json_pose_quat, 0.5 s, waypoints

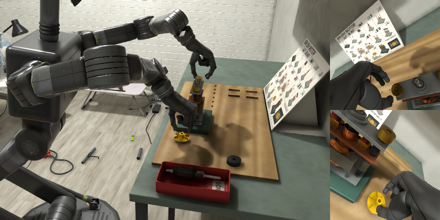R 508 -122 60, 0 -1 -100, 98 -19 0, 17, tips 15 24 125, 15 70 125, 6 43 74, -10 40 66, -21 39 59. L 584 81 179, 0 0 -100, -100 -8 0, 30, tips 14 -25 124, 24 -69 125, 6 -69 125, -10 -40 66, -21 -39 60. Base. Camera 452 -1085 601, 0 90 -44, 100 1 2
{"right": {"position": [0.508, -0.122, 0.060], "rotation": [0.003, 0.773, 0.635, -0.002], "gripper": 0.017, "thumb": [0.015, 0.024, 0.125], "index": [0.015, 0.070, 0.125], "middle": [0.006, 0.043, 0.074], "ring": [-0.010, 0.040, 0.066], "little": [-0.021, 0.039, 0.059]}, "left": {"position": [0.584, 0.081, 0.179], "rotation": [0.002, 0.733, -0.680, 0.002], "gripper": 0.030, "thumb": [0.014, -0.025, 0.124], "index": [0.024, -0.069, 0.125], "middle": [0.006, -0.069, 0.125], "ring": [-0.010, -0.040, 0.066], "little": [-0.021, -0.039, 0.060]}, "base": [0.000, 0.000, 0.000]}

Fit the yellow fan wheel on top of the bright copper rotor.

{"right": {"position": [0.507, -0.125, 0.060], "rotation": [0.003, 0.773, 0.634, -0.001], "thumb": [0.015, 0.024, 0.124], "little": [-0.021, 0.040, 0.059]}, "left": {"position": [0.583, 0.078, 0.180], "rotation": [0.000, 0.733, -0.680, 0.001], "gripper": 0.029, "thumb": [0.015, -0.024, 0.125], "middle": [0.007, -0.070, 0.125], "ring": [-0.010, -0.041, 0.065]}}
